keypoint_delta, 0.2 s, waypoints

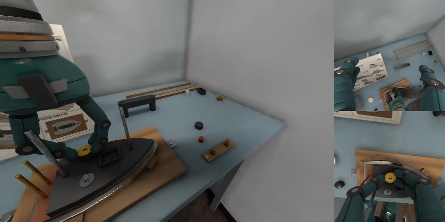R -151 158 134, 0 100 0, 77 0 64, 18, tips 0 -17 146, 12 17 146, -12 17 147. L -241 -176 312, -1 86 51, 99 -6 13, 126, tips 0 75 145, 12 -74 147, -12 -74 147. Base. Head -8 32. Camera 227, 0 53 85, 100 0 0

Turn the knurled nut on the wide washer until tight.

R500500501508500524492500474t500507498i500496499m500495499 L500500500 B500500500 E495495
